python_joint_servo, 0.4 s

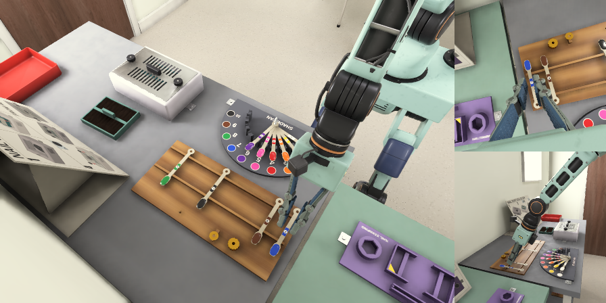R joints 11 24 10 114 -8 15 2, 597 -22 65, 46 1 -89, 2 -100 1, 16. Torso joints 259. Base. Camera 860 30 667, -45 -35 -82, -59 81 -3
arm.servo_j([0.196, 0.421, 0.169, 1.987, -0.136, 0.260, 0.040])
arm.gripper.move(0.016)
torso.move(0.259)
base.move(0.000, 0.000, 0.000)

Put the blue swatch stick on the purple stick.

arm.servo_j([0.204, 0.456, 0.175, 1.982, -0.136, 0.247, 0.027])
